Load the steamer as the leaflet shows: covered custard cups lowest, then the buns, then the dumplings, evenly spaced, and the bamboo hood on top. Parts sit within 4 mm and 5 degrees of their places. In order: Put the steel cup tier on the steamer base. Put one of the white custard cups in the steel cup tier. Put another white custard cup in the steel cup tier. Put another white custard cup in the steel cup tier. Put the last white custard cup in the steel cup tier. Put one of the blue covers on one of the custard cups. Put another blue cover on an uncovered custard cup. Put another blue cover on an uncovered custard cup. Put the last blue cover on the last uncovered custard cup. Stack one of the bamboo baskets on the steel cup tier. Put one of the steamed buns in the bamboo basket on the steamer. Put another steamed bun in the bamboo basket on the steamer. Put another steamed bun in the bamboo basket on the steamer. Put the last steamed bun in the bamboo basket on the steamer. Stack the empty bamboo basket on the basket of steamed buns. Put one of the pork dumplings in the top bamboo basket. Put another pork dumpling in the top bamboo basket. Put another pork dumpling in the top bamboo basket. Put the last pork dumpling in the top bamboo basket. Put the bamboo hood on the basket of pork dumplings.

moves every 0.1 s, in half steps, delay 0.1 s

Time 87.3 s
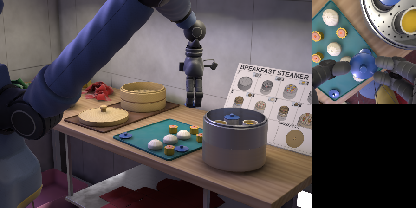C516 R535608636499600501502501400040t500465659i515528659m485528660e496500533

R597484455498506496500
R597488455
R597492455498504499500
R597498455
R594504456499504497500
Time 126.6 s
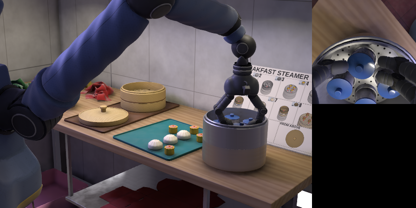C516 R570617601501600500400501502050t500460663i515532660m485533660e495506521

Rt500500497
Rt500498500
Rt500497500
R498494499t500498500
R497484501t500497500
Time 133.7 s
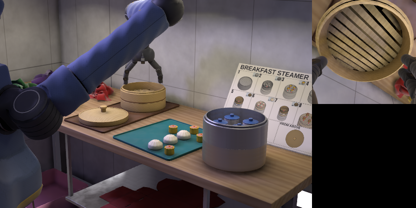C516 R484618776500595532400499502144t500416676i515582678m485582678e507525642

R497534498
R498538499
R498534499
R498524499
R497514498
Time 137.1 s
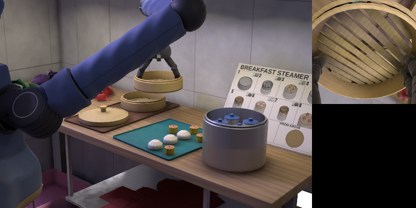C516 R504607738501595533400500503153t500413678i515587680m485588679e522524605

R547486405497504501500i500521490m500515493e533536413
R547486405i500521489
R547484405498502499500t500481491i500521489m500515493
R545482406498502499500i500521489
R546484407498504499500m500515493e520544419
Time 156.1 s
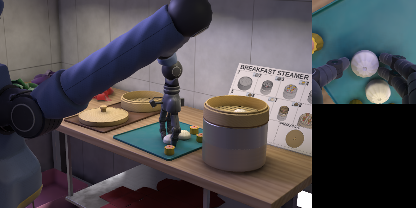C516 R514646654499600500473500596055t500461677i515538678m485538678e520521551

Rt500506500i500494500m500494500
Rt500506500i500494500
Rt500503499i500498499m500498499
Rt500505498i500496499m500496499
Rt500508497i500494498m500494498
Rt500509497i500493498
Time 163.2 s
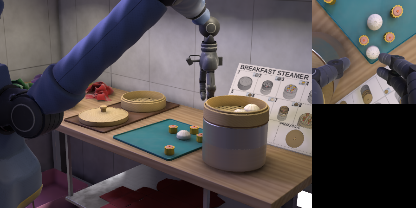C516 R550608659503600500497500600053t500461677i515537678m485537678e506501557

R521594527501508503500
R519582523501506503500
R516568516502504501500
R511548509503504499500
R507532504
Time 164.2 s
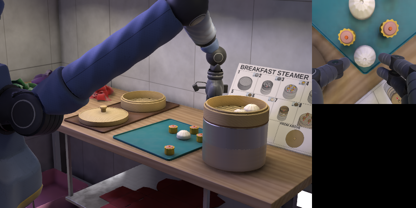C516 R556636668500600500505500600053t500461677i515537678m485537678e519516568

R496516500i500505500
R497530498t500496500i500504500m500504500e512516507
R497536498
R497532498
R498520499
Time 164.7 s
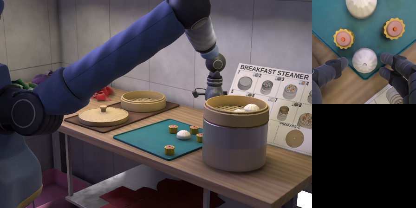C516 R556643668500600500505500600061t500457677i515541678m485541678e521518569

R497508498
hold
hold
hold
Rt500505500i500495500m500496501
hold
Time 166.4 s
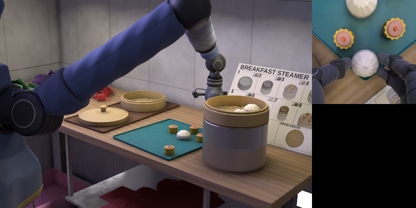C516 R556641668500600500505500600046t500466677i515534678m485534678e521518568

R478400478t500508498
R477396472501502498500
R477398465e460460462
R480400455e455458462
R481402449499502502500e455460462
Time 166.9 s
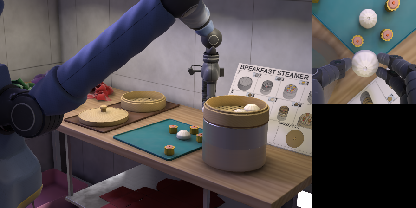C516 R551616662501600503506497600046t500466676i515534678m485534678e511508557

R486408441e456466460
R492414432497502501500
R497428419e441458462
R504446407496502502500e432454462
R511466399e448472455
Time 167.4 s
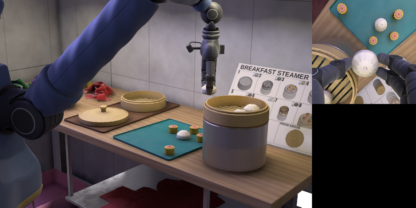C516 R549593644501600502507498600046t500466676i515534678m485534678e497497543

R517486398497502501500
R519500406
R517504421
R512504442
R507502460
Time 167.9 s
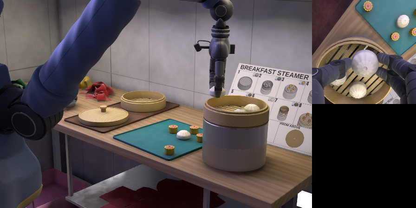C516 R553590619500600502508498600046t500466676i515534678m485534678e487495527

R504500477
hold
hold
R497496501498500499500
hold
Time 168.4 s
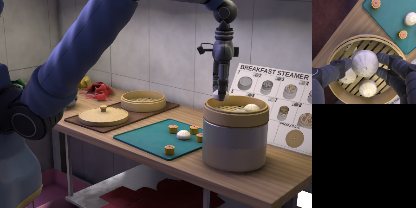C516 R555591613500600501508499600046t500466676i515534678m485534678e486496525

R497500498
R495506497
R495518497
R496532500
R496538500
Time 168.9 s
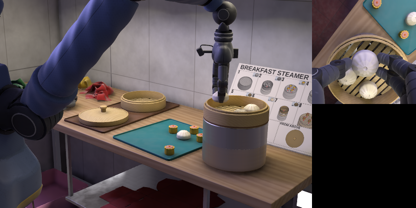C516 R554593613500600500508500600046t500466676i515534678m485534678e487497524

R497538498
R497530498
R497522498
R496512500500500500500
R497502501
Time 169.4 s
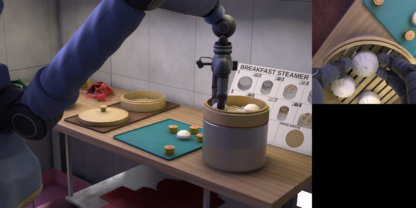C516 R554603613500600500508500600046t500466676i515534678m485534678e491502522

hold
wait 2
Rt500504499i500496499m500497499
R497494498t500501500i500499500m500499500
Rt500498500i500502500m500502500
R498492499t500497500i500503500m500503500
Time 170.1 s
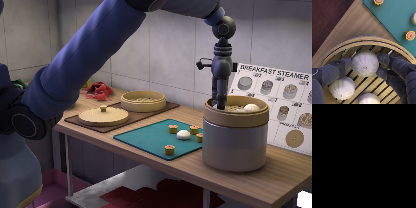C516 R554604613500600500508500600046t500466676i515534678m485535678e492502522

R497484501500496500500i500503500m500503500
R495472504500492500500t500498500e488484512
R487456513500484500500t500498500
R481444524500476500500
R473446537500470500500
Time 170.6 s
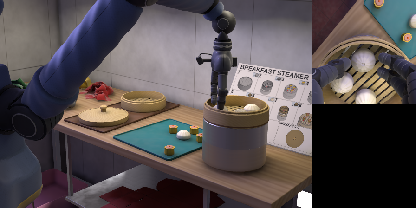C516 R554599614500600500504500600052t500463676i515537678m485538678e488498524

R470456547500466500500
R467472552500464500500
R467484552502464501500
R469496549502464501500
R470504547502464501500
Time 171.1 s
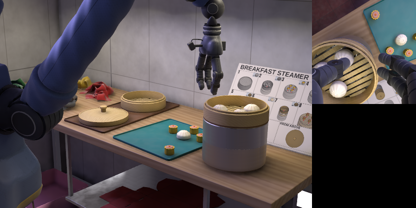C516 R546589627500600499470501595054t500461676i515537678m485538678e484490534

R471512545502464501500e525512520
R472518544502464501500e541526513
R474524540502464501500e537524515
R477524538500464500500e525512520
R477526538500464500500e522508522
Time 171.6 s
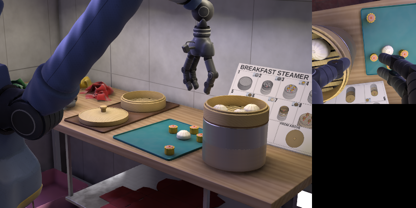C516 R539593640500600500440500580054t500461676i515537678m485538678e490492540

R478530536502464501500
R481534533502464501500e536526514
R483536529503466499500e549540511
R485540529502466501500e543534514
R485542529502464501500e531520523
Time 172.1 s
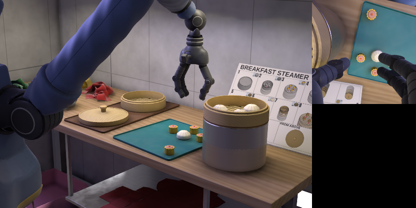C516 R534602650500600499416500555054t500461676i515537678m485538678e497496546

R485542529502464501500e525516524
R485544526501464498500
R486550527503464499500e535528523
R487554525502464501500e554550518
R490558524502464501500e552550522
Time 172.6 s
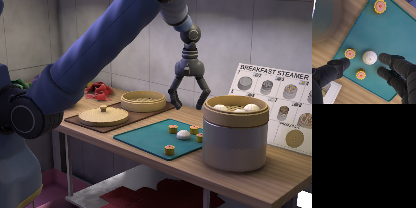C516 R531616658500600499403500523054t500461676i515537678m485538678e503500554

R489560526502466501500e536534529
R488556523501472498500e528524531
R488550521501476498500e525522529
R492540514502482501500e520520521
R495528509502490501500
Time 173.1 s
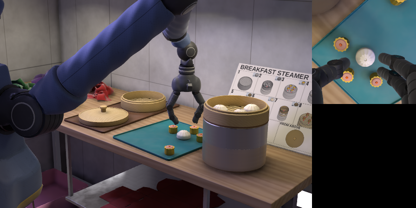C516 R529632665500600499400500494054t500461676i515537678m485538678e512508562

R496512502
hold
R497496501
hold
hold
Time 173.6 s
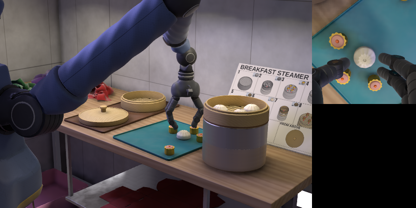C516 R528636666500600500401500490054t500461676i515537678m485538678e514509564

hold
R497502498t500496500i500504500m500504500
R496508500
R497518501t500496500i500504500
R498528499
R497530498
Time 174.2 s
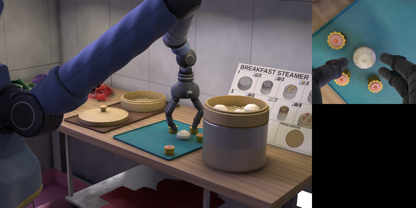C516 R528639667500600500401500490060t500458676i515540678m485541678e515511565

R497526498
R498520499501498498500
R498512499
R497504498
hold
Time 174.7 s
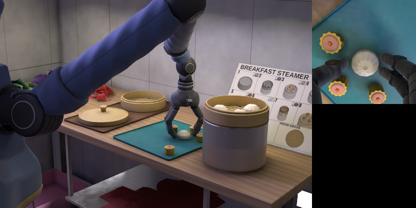C516 R528646666500600500401500489062t500457676i515541678m485541678e518514566

hold
R497496501
Rt500504500i500496500m500496500
Rt500505500i500495500m500495500
hold
Rt500505500i500495500m500495500
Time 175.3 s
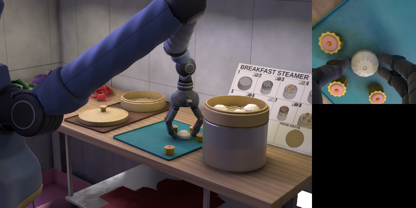C516 R528646667500600500401500489055t500461676i515538678m485538678e518514566

Rt500505500i500495500m500495500
Rt500505500i500495500m500495500
Rt500501500i500495500m500495500
Rt500502500i500499500m500499500
Rt500505499i500497499m500497499
R498498499t500509498i500495499m500496499
R498496499m500495499
R498484499t500509498i500493499m500494499
R499470497
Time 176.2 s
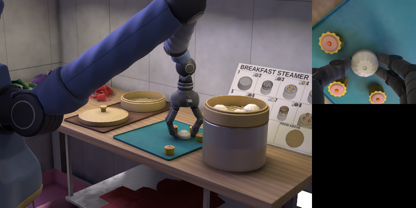C516 R528646666500600500401500489046t500465676i515534678m485534678e518514566

R501446494
R507426488i500493498
R517412480503500499500
R525406473
R531404467503498499500
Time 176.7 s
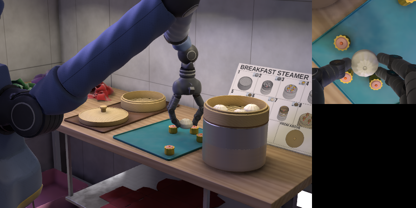C516 R530631664500600501401500489046t500465676i515533678m485533678e512508559

R533406468504498498500
R535408465504498498500
R540410461504498498500
R542414457504500498500
R547418453504500498500
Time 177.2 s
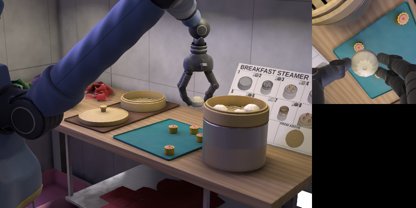C516 R540606655501600506401502487046t500465676i515533678m485533678e503502545

R553430446504498498500
R559444440504498498500
R564466436504498498500
R562484435502498497500e492504470
R553498443502500497500e498510473
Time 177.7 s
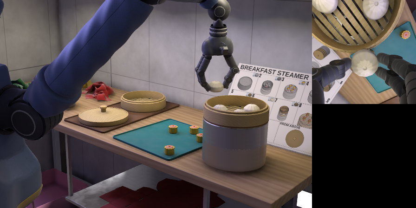C516 R556590639502599511401504486046t500465676i515533678m485533678e495499534

R542504453502500497500e502514478
R528506468e506514485
R516502481501500498500e507508492
R505500491
hold
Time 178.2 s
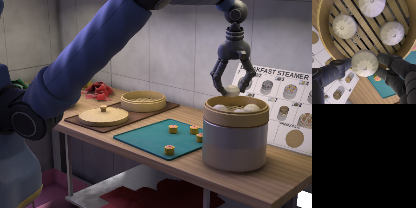C516 R567591629503599513401505485046t500465676i515533678m485533678e495502528

R498496499
hold
hold
hold
R497502501496498500500
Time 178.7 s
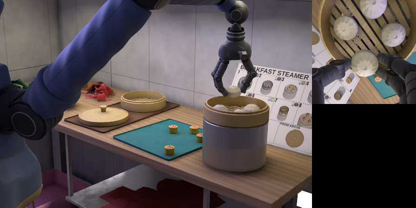C516 R568591628504599513401506485046t500465676i515533678m485533678e495501528

R497510501493496500500
R498522503485496505500
R499532502480498507500
R498538503484500504500
R497538498
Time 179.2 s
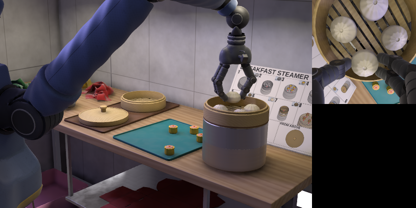C516 R568597629501600503401501483046t500465676i515533678m485533678e496498540

R497530493
R498518496
R497508501
R496500502
hold
